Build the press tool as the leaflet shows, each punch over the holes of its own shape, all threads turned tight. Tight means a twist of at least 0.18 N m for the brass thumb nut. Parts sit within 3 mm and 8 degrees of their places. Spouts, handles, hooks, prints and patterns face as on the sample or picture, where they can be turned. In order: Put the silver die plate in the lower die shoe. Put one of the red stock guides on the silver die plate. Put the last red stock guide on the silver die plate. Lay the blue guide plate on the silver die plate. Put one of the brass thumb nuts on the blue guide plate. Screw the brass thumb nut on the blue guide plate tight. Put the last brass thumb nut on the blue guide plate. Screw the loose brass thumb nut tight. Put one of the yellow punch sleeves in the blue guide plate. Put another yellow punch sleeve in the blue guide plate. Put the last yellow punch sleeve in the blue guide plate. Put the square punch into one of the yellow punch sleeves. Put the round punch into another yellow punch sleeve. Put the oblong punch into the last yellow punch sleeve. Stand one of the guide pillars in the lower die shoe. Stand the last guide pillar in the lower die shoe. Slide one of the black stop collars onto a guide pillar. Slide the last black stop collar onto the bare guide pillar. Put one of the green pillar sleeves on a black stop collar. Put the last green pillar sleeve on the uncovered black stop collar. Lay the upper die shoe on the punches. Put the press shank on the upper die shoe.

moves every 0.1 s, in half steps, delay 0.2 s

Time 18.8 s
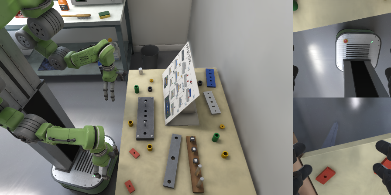C551 R445706324500600500523500597093t518443647i518552647m482552647r482448647e374660344 L445687421500600500477500403126t518574647i518426647m482426647r482574647e378652446

Rt500508500i500495500m500495500r500505500
Rt500508500i500495500m500495500r500505500
Rt500509500
Rt500501500i500491499m500491499r500509499
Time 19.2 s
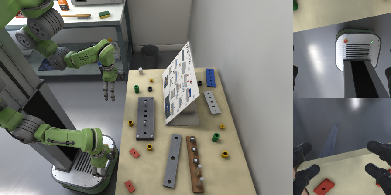C551 R442711325500600500523500597073t518453647i518542647m482542647r482458647e370663345 L445687421500600500477500403126t518574647i518426647m482426647r482574647e378652446

Rt500514498i500474495m500474495r500526495
Rt500503500i500497500m500497500r500503500
R496498500t500501500i500508501m500508501r500492501
Ri500515502m500515502r500485502
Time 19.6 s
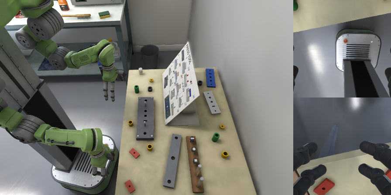C551 R443710325500600500523500597047t518463646i518526645m482526645r482474645e370663345 L445687421500600500477500403126t518574647i518426647m482426647r482574647e378652446

hold
hold
hold
R498498500 L498496500
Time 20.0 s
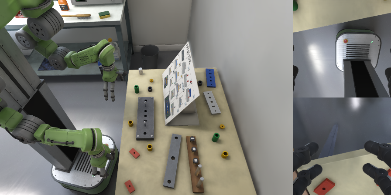C551 R442710325500600500523500597063t518461647i518539647m482539647r482461647e370663346 L445687421500600500477500403126t518574647i518426647m482426647r482574647e378652446

R498488500e500486500 L498488500e500490500
R498474500e500470500 L498474502e500474500
R498458500e500458500 L498458502e500460500
R498448500e500452500 L496448500e500452500
R498442500e502448500 L498442500e498452500
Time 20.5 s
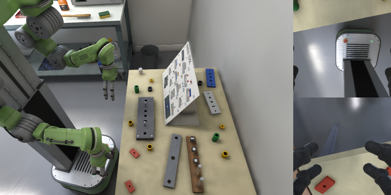C551 R442707325500600500523500597063t518460647i518539647m482539647r482461647e370660346 L446684422500600500477500403126t518574647i518426647m482426647r482574647e378649446

R498450500e500452500 L498450500e498454500
R498452502e500454500 L498452500e498456500
R498456502e500456500 L498456500e500458500
R500464500e500460500 L498464500e500460500
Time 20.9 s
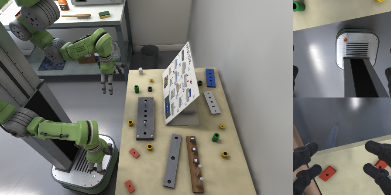C551 R442696325500600500523500597063t518460647i518539647m482539647r482461647e370649345 L445672422501600500477500403126t518574647i518426647m482426647r482574647e378638446

R498478500e500474500 L498478500e500476500
R498492500 Le500490500
hold
hold
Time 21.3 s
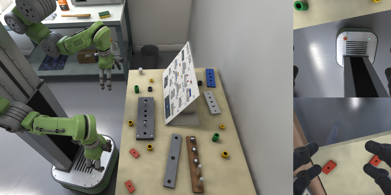C551 R442689325500600500523500597063t518460647i518539647m482539647r482461647e370641346 L445665421500600500477500403126t518574647i518426647m482426647r482574647e378630446

hold
hold
B502500501
B507499504
B514499509
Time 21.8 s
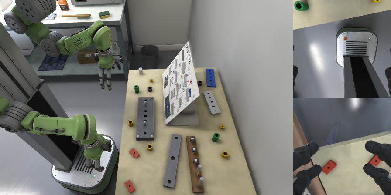C551 R442689325500600500523500597063t518460647i518539647m482539647r482461647e370641346 L446665421500600500477500403126t518574647i518426647m482426647r482574647e378630446

B522498513
B530498517
B537497521
B543497525
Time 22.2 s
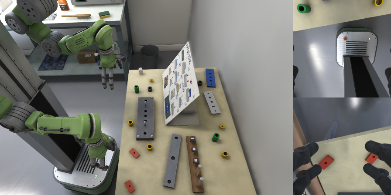C551 R448688325500600500521500598063t518460647i518539647m482539647r482461647e376641344 L449664422501600500479500402126t518574647i518426647m482426647r482574647e382630445

B547497528
B551497530
B555497532
B557497533
